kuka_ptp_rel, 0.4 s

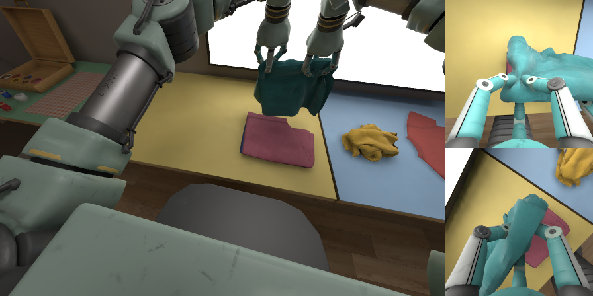R joints 112 15 -104 62 -125 109 4, 672 -166 273, 30 -23 -93, -95 -12 -28, 7, tips 0 -13 144, 10 6 143, -7 6 143. L joints 108 0 -94 46 -115 104 -43, 667 -6 276, 26 -6 -96, 52 -83 20, 8, tips 0 12 143, 9 -6 143, -12 -5 143. Torso joints 320. Base. Camera 99 17 544, 56 14 -81, 24 -97 0

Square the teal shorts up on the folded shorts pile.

R: PTP_REL {A1 -0.11, A2 -0.76, A3 -0.13, A4 -2.14, A5 0.36, A6 0.01, A7 -1.36}
R: GRIP(14.8)
L: PTP_REL {A1 0.00, A2 -0.97, A3 -0.27, A4 -2.65, A5 0.34, A6 0.34, A7 -1.86}
L: GRIP(11.8)
